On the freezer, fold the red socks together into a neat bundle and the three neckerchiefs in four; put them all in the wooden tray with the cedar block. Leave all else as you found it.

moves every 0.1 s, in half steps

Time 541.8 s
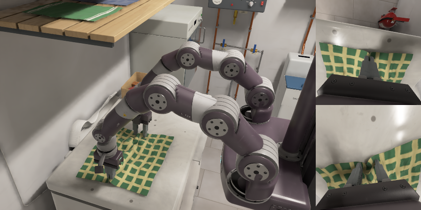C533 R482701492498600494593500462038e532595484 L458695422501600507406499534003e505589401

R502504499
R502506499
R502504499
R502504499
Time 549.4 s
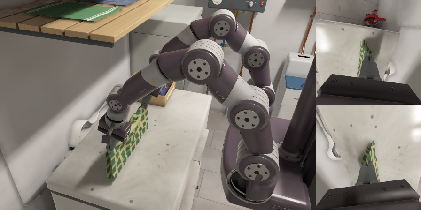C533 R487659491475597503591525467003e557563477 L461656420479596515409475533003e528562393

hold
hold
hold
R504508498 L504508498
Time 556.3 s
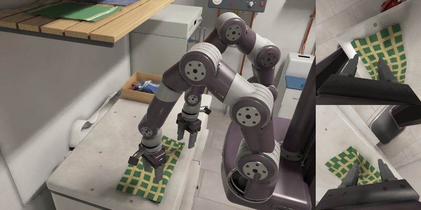C533 R531685460494600496560500420056e560563464 L498683415505600503440500580056e527566398

R485496474499532503500 L483496532500534500500
R485498474499534503500 L484496534500532500500
R484498475497534504500 L485498536501532502500
R484498475497534504500 L485498536503534501500
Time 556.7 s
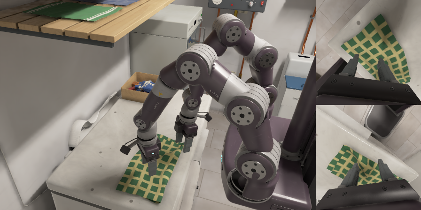C533 R527685454491600497537500407056e558563461 L494683422505600501463501593056e526568402

R485498474499534503500 L486496537502534499500
R486500475498532501500 L486498537500532500500
R485500476498532501500 L485500538500532500500
R486500478499534503500 L487502542502532499500
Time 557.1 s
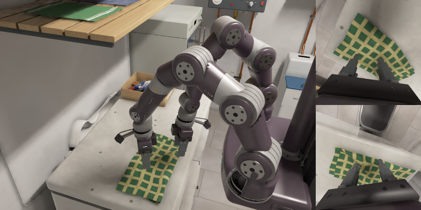C533 R523685449489599499513500401056e557564457 L490683431506600500487501599056e524571407

R488502479499532503500 L490504540502532499500
R488504479501530502500 L490506540500530500500
R487506480501530502500 L491508542500528500500
R488506482499530503500 L492512543502528499500
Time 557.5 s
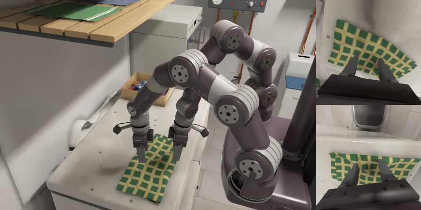C533 R520686444488599502489501401056e556566453 L488685440507600498511501599056e522576413

R489506483499528503500 L492512543502528499500
R489506483499526503500 L493512541503526501500
R490506485501526502500 L495512537503524501500
R490504485501524502500 L495512537500522500500
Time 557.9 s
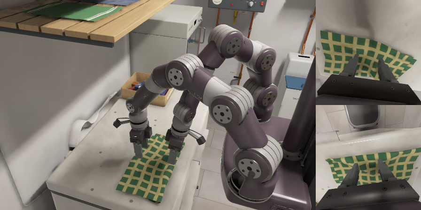C533 R517688441487599505469501405056e555569450 L486688449507600498530500595056e521581419

R493504488499516503500 L496508530500518500500
R499502494498508501500
hold
hold
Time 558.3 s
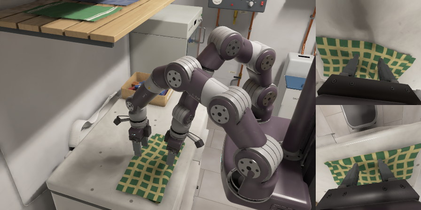C533 R517689440487599505464500407056e554570449 L485689452507600497536500593056e520584421

hold
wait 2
R501498502
hold
hold
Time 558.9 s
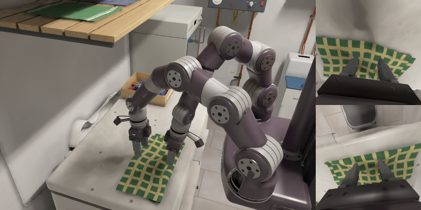C533 R516688440487599505464500407056e554570449 L485689452507600497536500593056e520584421

hold
R500508500500502500495e500512500 L503508501500502500495
R498520501 L504520503
R499526503501502497500 L505524502500504500500
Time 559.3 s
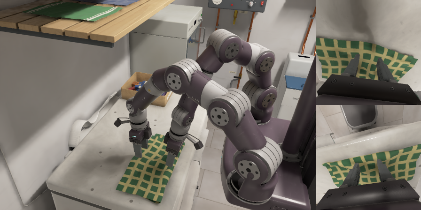C533 R516692440488599505463500407051e554572449 L486692452507600497537500593051e520586422

R498526501501504497500 L503524501501504502500
R498526501500504500500 L504528500501504502500
R498526501 L505528502
R497524499500502500500 L505524502500502500500
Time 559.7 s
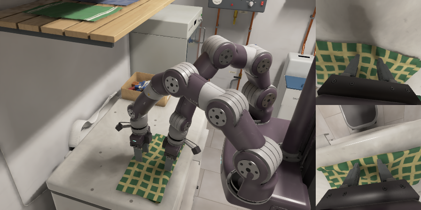C533 R515698440489599505461501408051e550577448 L486698453506600497539500592051e519590423

R498522501500504500500 L503520501500502500500
R500512500 L502510499500502500500
hold
hold
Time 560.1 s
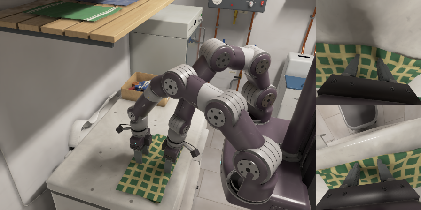C533 R515700440489599505460500409051e548579447 L486700453507600497540500591051e518592424

hold
L502500499
R500502500 L502502499
R500504500 L503504501
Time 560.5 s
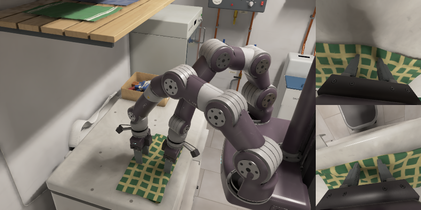C533 R515701440489599505460500409051e548580447 L486701453506600497540500592051e518592424

R502504499 L503506501
R502504499 L502506499
R500504500 L502506499
R501504502 L504508498
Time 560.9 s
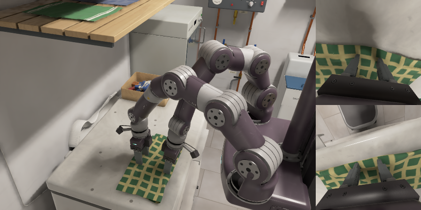C533 R515702440489599505460500409051e548581447 L486702453506600497540500591051e518593424

R501506502
R501506502
hold
R503506501
L502506499
hold
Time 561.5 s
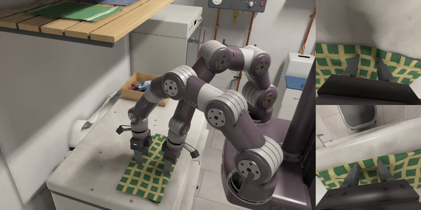C533 R515702440488599505460500409051e547581447 L486702453506600497540500592051e518593424

hold
R501504502502500499496 L504506498500500500496
hold
R503504501
hold
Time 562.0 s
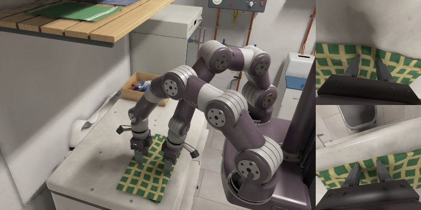C533 R514702440489599505460500409047e547581447 L486702453506600498540500591047e518593424

R503504501502500499496 L502506499499500498496
R503506501
R503506501502500499496 L504506498499500498496
hold
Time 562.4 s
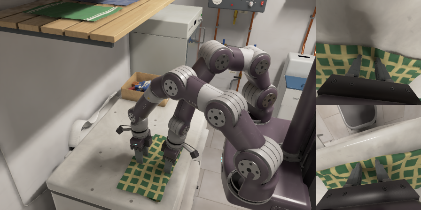C533 R514702440489599505459500409039e547581447 L486702453506600498540500591040e518593424

R504504503502500499496 L504506498498500501496
hold
R504506503500500500496 L503506496499500498495
hold
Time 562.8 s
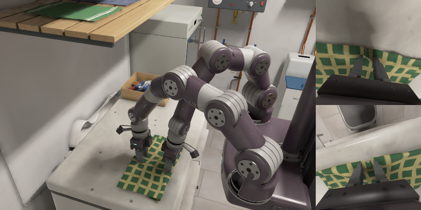C533 R514702440488599504459499409032e547581447 L486702453506600498540500591031e518593424

R503506501502500499497
R503504501
R503504501502498499497 L504508498500500500496
R503506501
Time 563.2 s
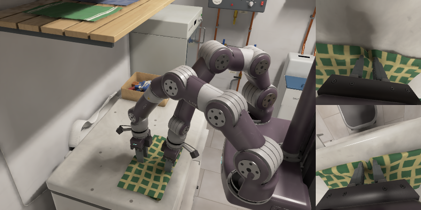C533 R514702440489599505460500408027e547581447 L486702453506600498540500591028e518593424

R504506503502500499497 L504506498499500498495
hold
R504506503502500499495 L504506498497500499496
hold
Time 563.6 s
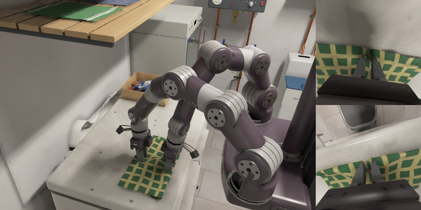C533 R514702440489599505460500408020e547581447 L486702453506600497540500591020e518593424

R504504503500500500496 L504508498500500500496
hold
R503506501502500499496 L503506496499500498495
hold
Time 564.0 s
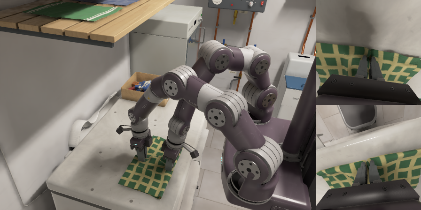C533 R514702440489599505460500409012e547581447 L486702453506600498541500591013e518593424

R504506503502500499497 L504506498499500498497
hold
R504506503502500499497 L504508498498500501497
hold
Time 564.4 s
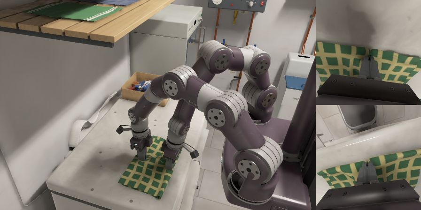C533 R514702440489599505460500409004e547581447 L486702453506600497541500591004e518593424

L503506496
L503506496499500498500
hold
hold
L504508498
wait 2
